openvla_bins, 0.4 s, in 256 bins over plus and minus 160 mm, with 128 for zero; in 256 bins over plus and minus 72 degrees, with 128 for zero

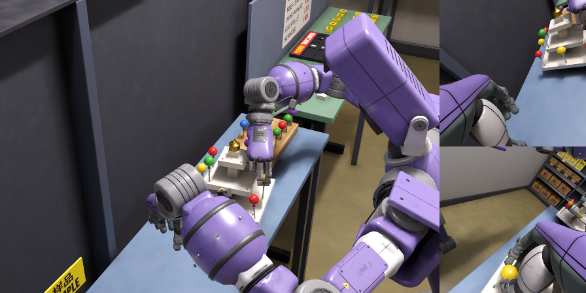R 115 78 1421, 3 83 56, -11 56 -82, 19, tips 15 30 124, 24 64 125, 6 63 125, -10 43 56. L -96 178 1109, -1 83 55, 40 51 -76, 42, tips 15 -18 124, 24 -75 126, 6 -75 126, -10 -41 66. Camera 980, 2 -83 -55

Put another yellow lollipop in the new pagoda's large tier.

128 129 129 128 128 128 12 128 127 129 128 129 129 128 129 129 128 126 130 128 128 128 128 128 128 112 128 128 128 128 128 128 128 128 128 128 128 128
